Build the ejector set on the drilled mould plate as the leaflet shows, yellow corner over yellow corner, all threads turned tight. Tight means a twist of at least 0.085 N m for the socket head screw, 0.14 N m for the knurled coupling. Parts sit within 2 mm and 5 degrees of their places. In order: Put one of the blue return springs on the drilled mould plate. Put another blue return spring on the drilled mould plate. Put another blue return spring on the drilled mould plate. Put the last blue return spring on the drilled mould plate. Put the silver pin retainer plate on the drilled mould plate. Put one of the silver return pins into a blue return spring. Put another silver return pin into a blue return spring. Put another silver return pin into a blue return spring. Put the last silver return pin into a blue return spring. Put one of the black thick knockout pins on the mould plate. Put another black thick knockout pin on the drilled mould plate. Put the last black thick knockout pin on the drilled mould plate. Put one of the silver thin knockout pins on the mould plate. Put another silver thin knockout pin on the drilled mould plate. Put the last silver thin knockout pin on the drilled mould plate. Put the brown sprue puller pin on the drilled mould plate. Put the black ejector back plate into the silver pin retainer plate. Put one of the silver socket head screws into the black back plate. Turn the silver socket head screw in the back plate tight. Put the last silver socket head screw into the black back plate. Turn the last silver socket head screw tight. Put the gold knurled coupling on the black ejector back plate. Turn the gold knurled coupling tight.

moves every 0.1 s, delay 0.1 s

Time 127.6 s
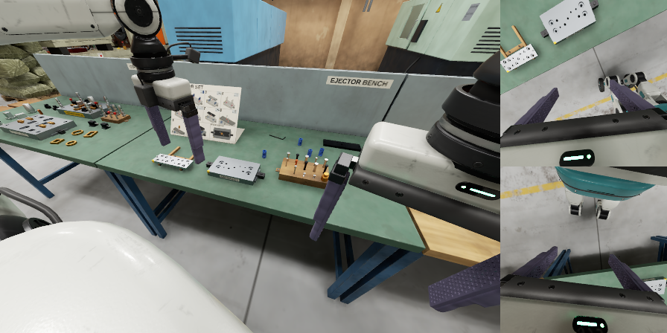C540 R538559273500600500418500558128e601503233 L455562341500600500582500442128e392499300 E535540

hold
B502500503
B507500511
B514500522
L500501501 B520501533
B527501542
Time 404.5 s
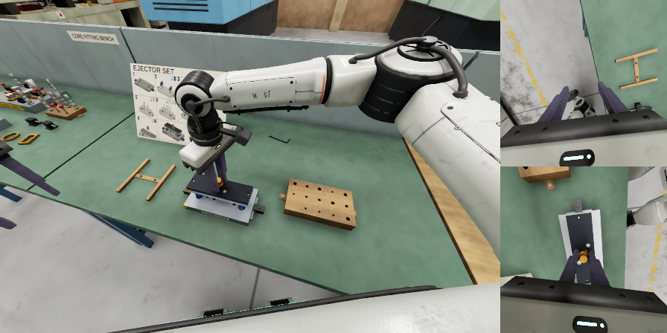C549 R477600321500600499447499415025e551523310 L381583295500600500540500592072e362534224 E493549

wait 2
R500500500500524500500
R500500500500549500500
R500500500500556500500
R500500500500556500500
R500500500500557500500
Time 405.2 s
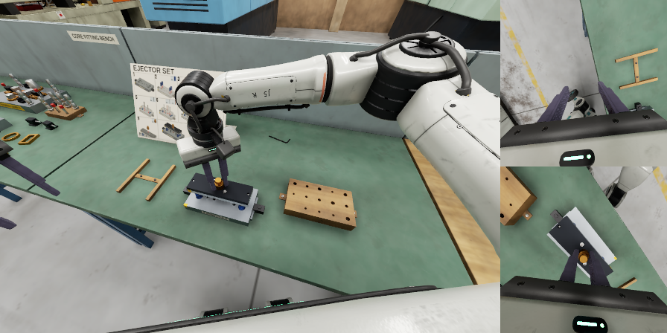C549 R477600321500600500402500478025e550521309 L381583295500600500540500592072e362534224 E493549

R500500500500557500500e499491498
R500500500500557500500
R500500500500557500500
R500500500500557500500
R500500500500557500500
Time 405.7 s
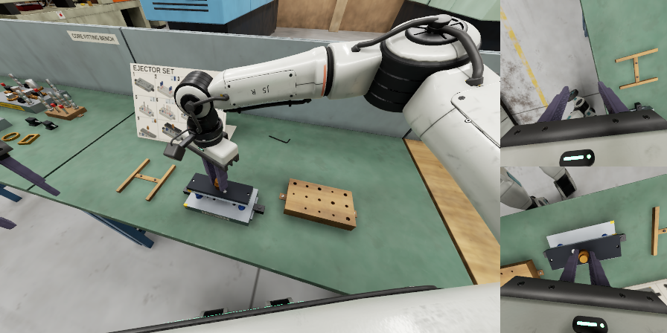C549 R477600321500600500435500576025e549517308 L381583295500600500540500592072e362534224 E493549

R500500500500557500500e498490497
R500500500500557500500
R500500500500557501500
R500500500500557501500
R500500500500557500500
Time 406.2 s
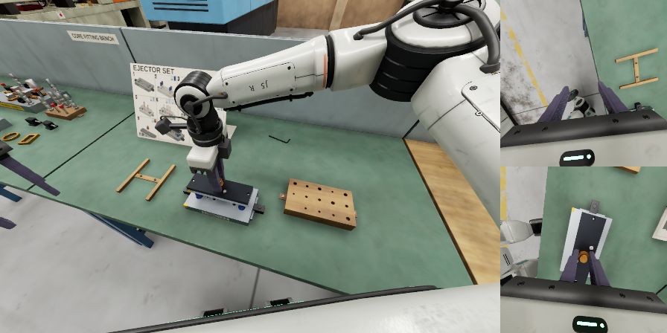C549 R477600321500600500538500593025e548513307 L381583295500600500540500592072e362534224 E493549

R500500500500557500500e496489496
R500500500500557500500
R500500500500556500500
R500500500500543500500
R501500500500528500500e497491496
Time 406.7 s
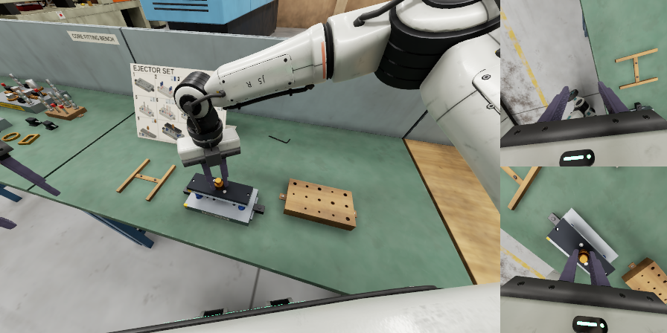C549 R477600321500600500598500520026e546508305 L381583295500600500540500592072e362534224 E493549

R500500500500514500500
R500500500500506500500
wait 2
R500500501500501500510
R500500501500501500509
hold
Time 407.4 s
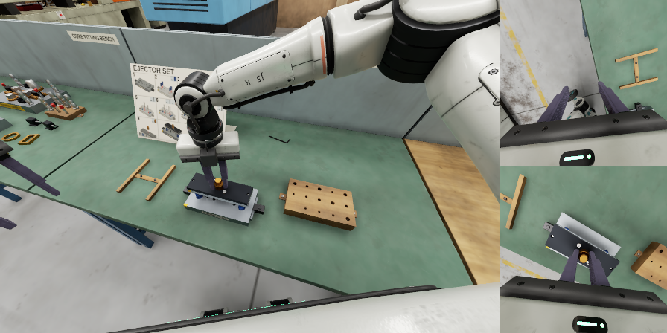C549 R477600321500600500600500509025e545507305 L381583295500600500540500592072e362534224 E493549

hold
hold
hold
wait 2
R500488499
R501475499
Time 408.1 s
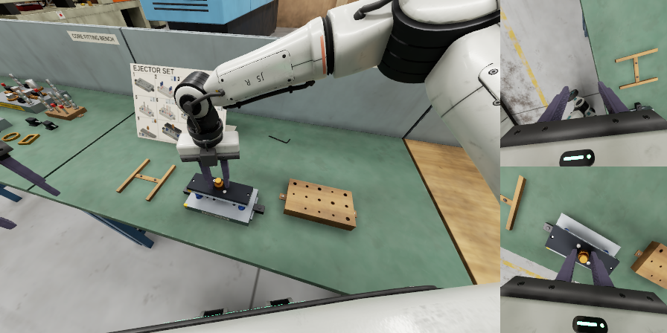C549 R477598321500600500600500508034e545505304 L381583295500600500540500592072e362534224 E493549

R504466499
R510465498
R524470495
R538478492
R546485490
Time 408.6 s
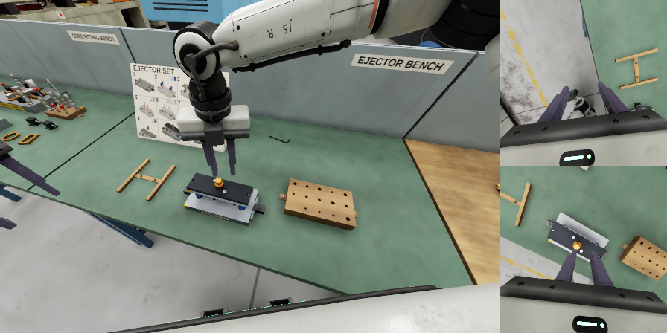C549 R487582319500600500600500508034e558496301 L381583295500600500540500592072e362534224 E493549

R549491489500500500526
R551495490
R551497490
R551499489e546498483
R551500489
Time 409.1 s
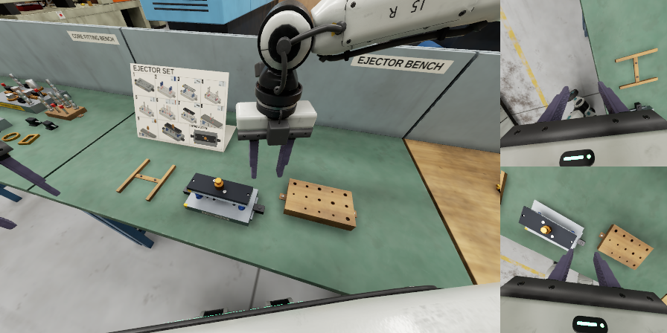C549 R515579313499600501600501508060e586493293 L381583295500600500540500592072e362534224 E493549

R551500489
R551501490
R551501490
R551500490
R551500490e540519466
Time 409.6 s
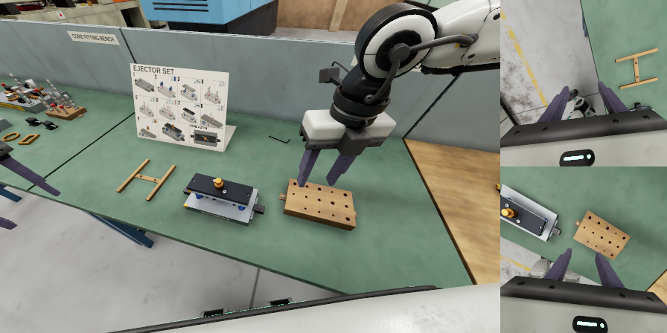C549 R543579307499600501600501508060e613501279 L381583295500600500540500592072e362534224 E493549

R551501490e538525464
R551502489e536538465
R551503490
R548504491
R541505492
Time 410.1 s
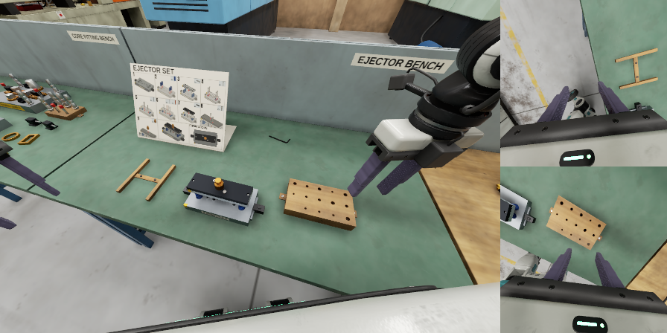C549 R570580301498600501600502508060e632521257 L381583295500600500540500592072e362534224 E493549

R529507495
R517508497
R508505499
hold
hold
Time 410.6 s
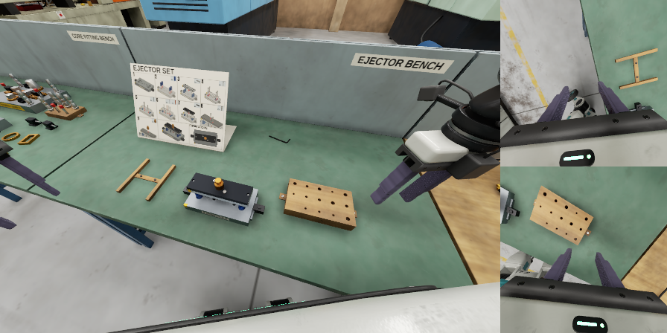C549 R579583299499600500600501508060e635529251 L381583295500600500540500592072e362534224 E493549

hold
hold
hold
hold
hold
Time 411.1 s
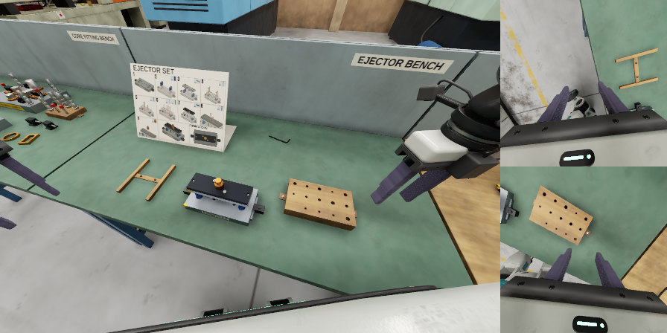C549 R579583299500600500600500508060e635529251 L381583295500600500540500592072e362534224 E493549

hold
hold
hold
hold
hold
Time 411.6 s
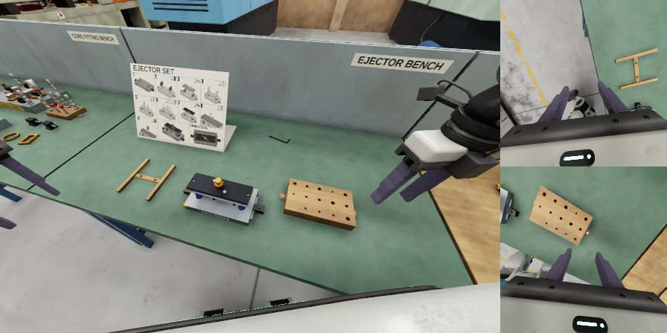C549 R579583299500600500600500508060e635529251 L381583295500600500540500592072e362534224 E493549

done
